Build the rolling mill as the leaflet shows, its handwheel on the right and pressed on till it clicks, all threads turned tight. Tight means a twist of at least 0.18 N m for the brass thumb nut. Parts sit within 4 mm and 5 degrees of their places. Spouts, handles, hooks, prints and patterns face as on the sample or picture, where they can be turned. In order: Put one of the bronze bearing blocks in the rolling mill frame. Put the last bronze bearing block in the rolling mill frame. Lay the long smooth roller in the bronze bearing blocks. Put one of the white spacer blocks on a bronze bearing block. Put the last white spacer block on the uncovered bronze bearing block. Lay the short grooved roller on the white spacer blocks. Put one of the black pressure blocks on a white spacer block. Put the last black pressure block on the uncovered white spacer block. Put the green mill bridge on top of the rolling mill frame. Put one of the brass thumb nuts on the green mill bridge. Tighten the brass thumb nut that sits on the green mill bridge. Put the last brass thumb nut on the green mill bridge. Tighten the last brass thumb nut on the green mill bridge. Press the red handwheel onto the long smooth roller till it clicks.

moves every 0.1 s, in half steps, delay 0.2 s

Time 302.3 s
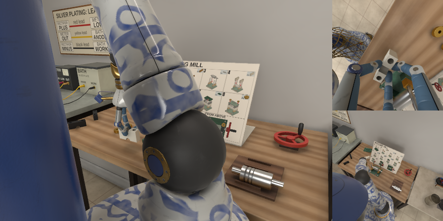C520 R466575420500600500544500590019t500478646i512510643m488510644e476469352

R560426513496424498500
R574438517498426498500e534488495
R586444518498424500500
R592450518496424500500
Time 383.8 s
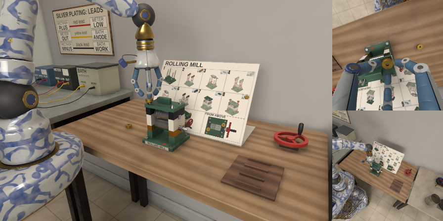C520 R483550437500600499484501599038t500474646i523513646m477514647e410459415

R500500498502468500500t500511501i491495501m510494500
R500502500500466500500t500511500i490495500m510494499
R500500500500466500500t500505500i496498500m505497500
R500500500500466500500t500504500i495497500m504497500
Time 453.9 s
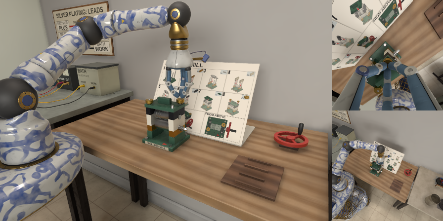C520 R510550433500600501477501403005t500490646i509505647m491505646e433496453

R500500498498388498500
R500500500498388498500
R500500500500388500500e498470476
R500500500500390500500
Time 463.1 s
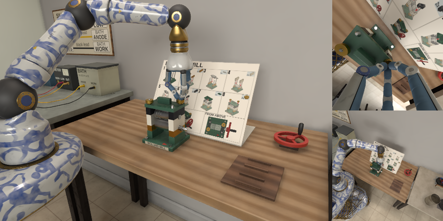C520 R510552433500600501593501464004t500491646i509505646m492505646e431484444

R500510500500608502500t500497501e505534526
R500512502500608502500t500497501e504534524
R500512502500606502500e504534522
R500510502500606502500t500497501m499501501e504534522
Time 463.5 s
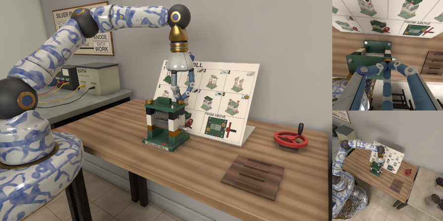C520 R510552433500600502541502409003t500490647i509504647m491503646e432490450

R500510502500606502500m499502501e506534520
R500510502500608502500i501502501e506534520
R502510502500608502500m499503501e506534518
R502508502500602500500e506530514
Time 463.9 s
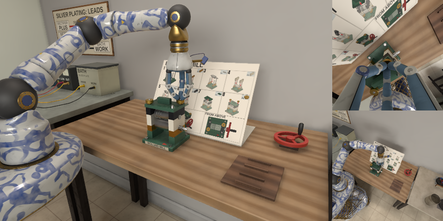C520 R510552433500600501467501406004t500489647i508504646m491503646e433496454

R502498502500582500500m499503501e504520508
R500488500500556500500i502502501
R500488500500528500500t500500501
Rt500502500i500500499m500499500
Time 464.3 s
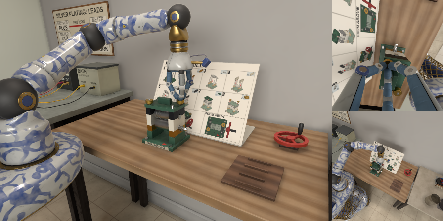C520 R511552433500600501417500445007t500488647i509505647m491506647e434502456

Rt500502499
hold
R500498500500494500500
R500500500500456500500
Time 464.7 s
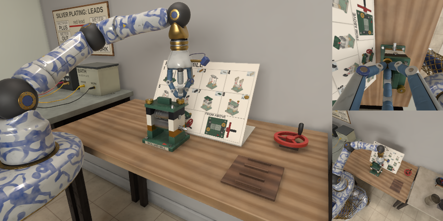C520 R511551433500600501413500451006t500489647i509506646m490505647e434502456

R500500500500414500500m501500500e496480492
R500500500500392498500
R500500500500388498500e492472486
R500500500500388500500
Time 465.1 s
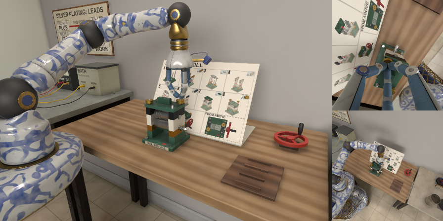C520 R511551433500600501440501420005t500489647i509506646m491505647e434499455

R500500500500388500500e494474484
R500500500500388498500
R500500500500388498500
R500500500500390498500e494470478
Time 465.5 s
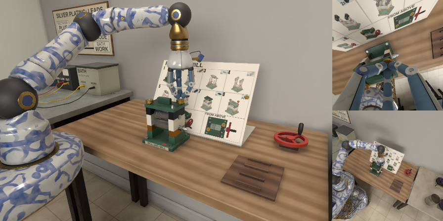C520 R511551433499600501518501402005t500489647i509506646m491505647e432493451

R500500500500390498500
R498500500500388498500e496472478
R500500500500388498500
R500500500500390498500
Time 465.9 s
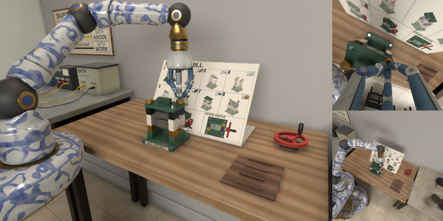C520 R511551434500600501584501446005t500489647i509506646m491505647e431487447

R500500500500390500500e499474472
R498500498498388500500
R500500500500386498500e499478472
R500498500500388498500
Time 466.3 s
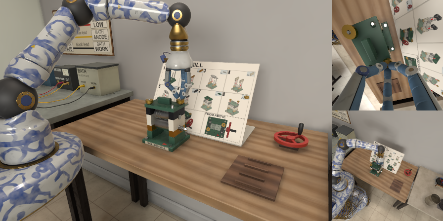C520 R511551433499600502597500524005t500489647i509506646m491505647e431480441

R500500500500390498500
R500500500500390498500e501480472
R500500500500388500500
R500500502500388498500
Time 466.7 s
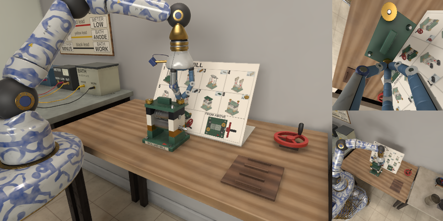C520 R511551433500600502549499587005t500489647i509506646m491505647e431476434

R500500502500388498500
R498500500500390498500e504488476
R500502500500398498500
R500510500500450500500
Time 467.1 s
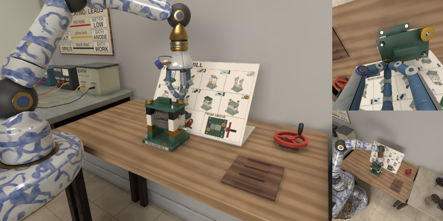C520 R511551433500600501469499595005t500489647i509506646m491505647e431472428

R500516500500512500500
R500514500500562500500
R498512500500590502500e497516528
R498512500500604504500i500499501m499499500e499520534
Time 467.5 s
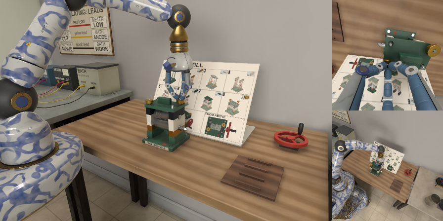C520 R511552433501600502449499586005t500490646i509506646m492506646e432471426

R498512500500608504500m499499500e499520534
R498512500500608504500t500500501e499520532
R498512500500608502500m499499500e499522532
R500512500500608502500e499524532
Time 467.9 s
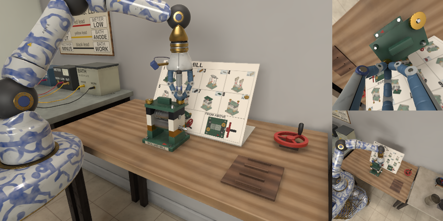C520 R511552433500600502520498598004t500490646i508505646m491506646e431474431

R500512500500606502500t500499501e501524532
R500512500500608502500i502499500e501526534
R500512502500606502500e501528534
R500512502500608502500t500498501e501530532
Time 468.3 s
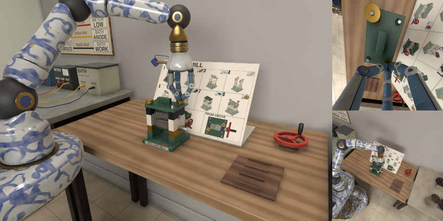C520 R511552433500600501583499556004t500491646i508506647m491505646e431478437

R500510502500610502500i501499501m499499501e503530532
R500510502500608502500t500497502e503530532
R500510502500606502500e503530530
R500510502500606502500t500496502m498499501e503532528
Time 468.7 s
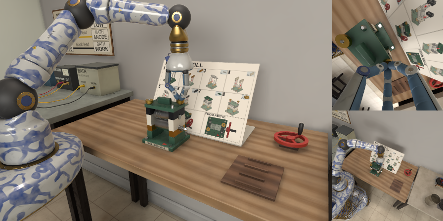C520 R511552433500600501598500482004t500491646i510503646m492505646e431483443

R500510502500608502500i499503501e503534526
R500510502500608500500i499504501m497499501e503534526
R500510500500608500500e502534524
R500510500500608502500t500496501e504532522
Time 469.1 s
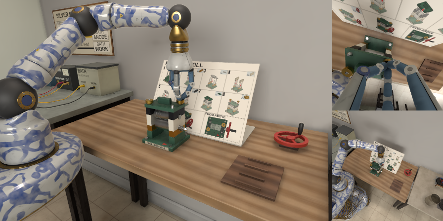C520 R511552433500600501558501419004t500491646i511501646m492505646e432489449

R502510502500608502500i499506501m497500501e506534520
R500510500500606502500t500496501e506534520
R500510500500606502500t500496502i498508502m496499502e506534518
R500510500500610502500e506532518
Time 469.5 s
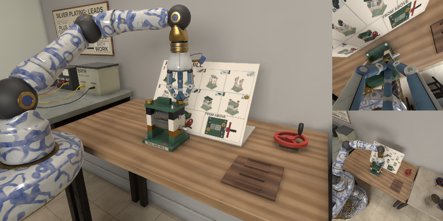C520 R510553433500600501486501401004t500490646i509503646m492505646e433495453

R500510500500602502500i498509502e508530514
R500510502500564500500i500507501
R500510502500526500500t500498501i500508501m496500501
hold
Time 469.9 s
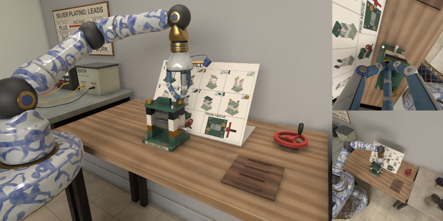C520 R511552433500600502424501435004t500489647i508505647m492505647e434501455

hold
R500500500500516502500t500495501i505505501m493502501
R500490500500524502500t500488501i511508501m487506501
R500488500500480500500t500482500i517510500m483509500
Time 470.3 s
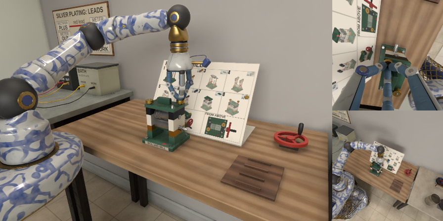C520 R511552433500600502420501440006t500489647i507508646m491504646e434501456

R500492500500424498500t500488499i513504500m490508500e494482492
R500498500500396498500t500495499i508500500m496504500e494478490
R500502500498390498500i502497500
R500500500498390498500t500501500
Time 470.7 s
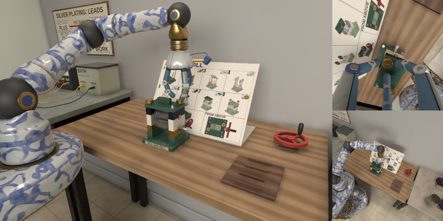C520 R511551433500600502440501420039t500472647i522516647m476513647e434499455

R500500500500390498500e494472484
R500500500500390500500
R498500500500388500500
R500500500500390498500e494472480
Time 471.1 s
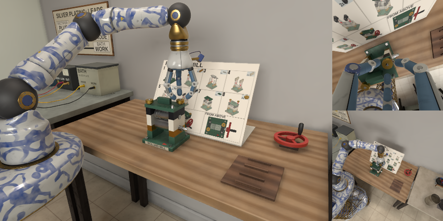C520 R511551433500600502517501401038t500473647i523514647m477513647e432493452

R500502500500396498500
R500510500500422498500
R500518500500456500500
R500520502500480500500
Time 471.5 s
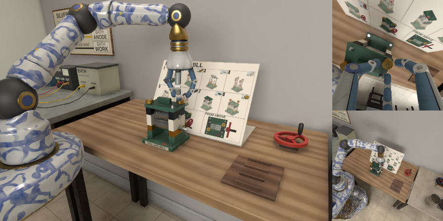C520 R511552433500600501581501441038t500473647i523514647m477513647e431487447

R500516500
R500508500
hold
R500500500
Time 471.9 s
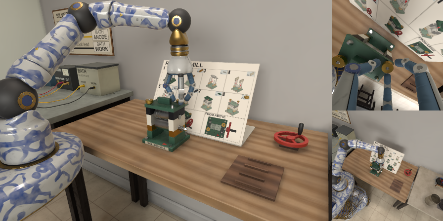C520 R511555433500600502588501452038t500473647i523514647m477513647e431486446

hold
Rt500503500i497498500m503498500
Rt500509500i492495500m508496500
Rt500512500i489494500m511494500
Rt500505500i497498499m504498499
Rt500509495i487493493m513493493
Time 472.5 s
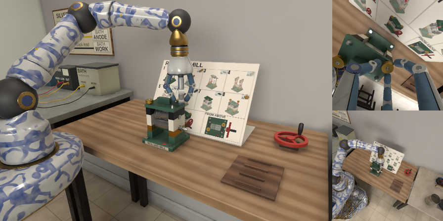C520 R511555433500600502588501452031t500476647i520512647m479512647e431486446

Rt500522486i473484479m528484479
Rt500532478i462478466m538478466
hold
R500498500500502500500i464479469m536477468
